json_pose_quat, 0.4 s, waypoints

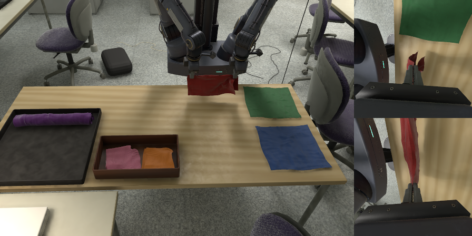R 334 -108 159, -24 -1 -97, 97 0 -24, 2. L 335 111 158, -25 0 -97, 97 0 -25, 2. Base. Camera 1502 -227 927, -74 3 -67, 3 100 1
{"right": {"position": [0.334, -0.108, 0.159], "rotation": [0.085, -0.700, -0.704, 0.090], "gripper": 0.002}, "left": {"position": [0.335, 0.111, 0.158], "rotation": [0.087, -0.701, -0.702, 0.088], "gripper": 0.002}, "base": [0.000, 0.000, 0.000]}

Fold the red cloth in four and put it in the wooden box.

{"right": {"position": [0.335, -0.110, 0.158], "rotation": [0.087, -0.701, -0.703, 0.085], "gripper": 0.000}, "left": {"position": [0.335, 0.109, 0.158], "rotation": [0.089, -0.701, -0.702, 0.087], "gripper": 0.000}, "base": [0.000, -0.079, -0.002]}
